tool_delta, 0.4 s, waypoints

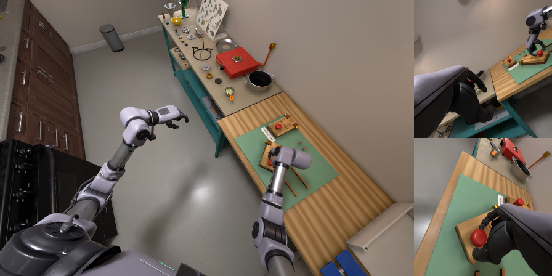R 378 774 221, 7 96 -26, -4 26 96, 27, tips 15 17 124, 23 75 126, 5 44 74, -11 40 66, -27 38 59. L -125 573 357, 29 94 18, -79 34 -51, 24, tips 15 -20 125, 23 -73 125, 5 -44 74, -11 -40 66, -27 -38 59. Base. Camera 1720, 0 90 43, 100 0 0

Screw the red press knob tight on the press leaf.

R503502499494473393499t500500500i500500500m500500500r500500500l500500499 L500500500500500500501t500500500i500500500m500500500r500500500l500499500 B500500500
